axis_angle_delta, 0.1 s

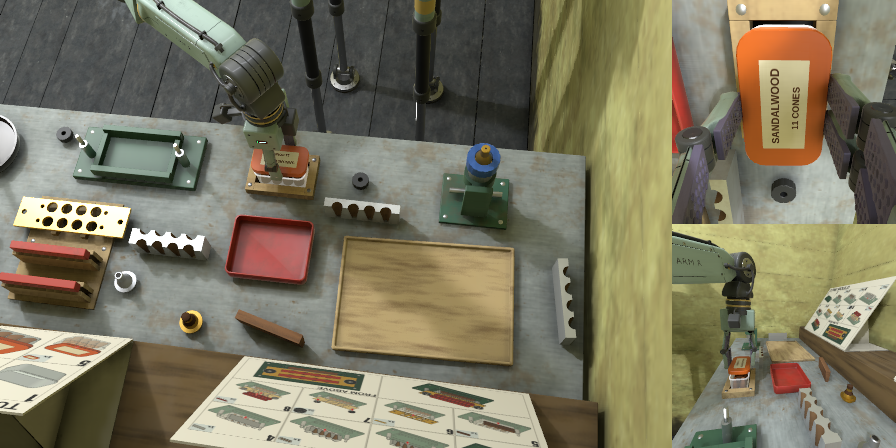R 601 -38 78, 0 0 -100, -100 -6 0, 56. Camera 1135 264 1130, -37 -15 -92, -21 97 -8

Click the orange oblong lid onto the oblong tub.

position: 0.0 -0.2 -1.3; rotation: -0.99 0.00 0.11 0.2; gripper: 4.5
